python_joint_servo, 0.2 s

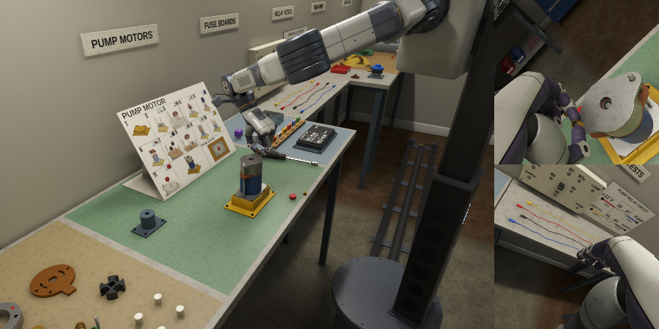R joints -46 65 92 129 93 -98 14, 305 -469 496, 0 0 -100, 100 0 0, 96, tips 15 -12 123, 21 106 124, 4 106 125, -13 107 122, -28 104 102. L joints 43 72 -67 91 -91 103 21, 338 473 146, -1 0 -100, 100 6 -1, 0, tips 18 -35 106, 19 -55 108, 7 -45 63, -11 -42 56, -22 -42 51. Torso joints 900. Camera -264 1165 608, 60 -64 -48, -73 -69 0
right.servo_j([-0.800, 1.140, 1.606, 2.245, 1.623, -1.719, 0.246])
right.gripper.move(0.096)
right.move_thumb(0.015, -0.012, 0.123)
right.move_index(0.021, 0.106, 0.124)
right.move_middle(0.004, 0.106, 0.125)
right.move_ring(-0.013, 0.107, 0.122)
right.move_little(-0.028, 0.104, 0.102)
left.servo_j([0.749, 1.255, -1.176, 1.587, -1.586, 1.792, 0.367])
left.gripper.move(0.000)
left.move_thumb(0.018, -0.035, 0.106)
left.move_index(0.019, -0.055, 0.108)
left.move_middle(0.007, -0.045, 0.063)
left.move_ring(-0.011, -0.042, 0.056)
left.move_little(-0.022, -0.042, 0.051)
torso.move(0.900)

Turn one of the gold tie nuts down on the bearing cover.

left.servo_j([0.749, 1.256, -1.176, 1.588, -1.586, 1.790, 0.368])
left.gripper.move(0.001)
left.move_middle(0.007, -0.044, 0.063)
left.move_ring(-0.011, -0.043, 0.056)
left.move_little(-0.021, -0.041, 0.051)
